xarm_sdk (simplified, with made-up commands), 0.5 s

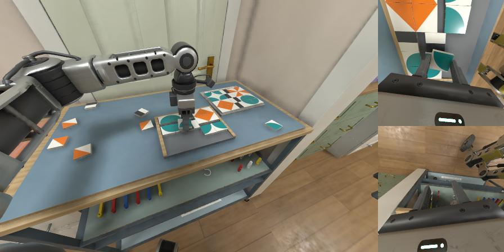R 302 -366 98, 0 1 -100, -77 64 0, 52. L 463 90 73, 0 1 -100, -95 -31 0, 47. Base. Head 10 42. Camera 122 14 366, 73 13 -67, 17 -98 0
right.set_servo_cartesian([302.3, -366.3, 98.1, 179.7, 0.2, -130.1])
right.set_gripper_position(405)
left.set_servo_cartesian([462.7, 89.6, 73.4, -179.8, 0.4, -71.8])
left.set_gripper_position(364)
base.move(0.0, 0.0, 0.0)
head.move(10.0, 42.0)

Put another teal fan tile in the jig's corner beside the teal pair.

left.set_servo_cartesian([450.7, -30.4, 72.9, -180.1, 0.1, -62.9])
left.set_gripper_position(289)
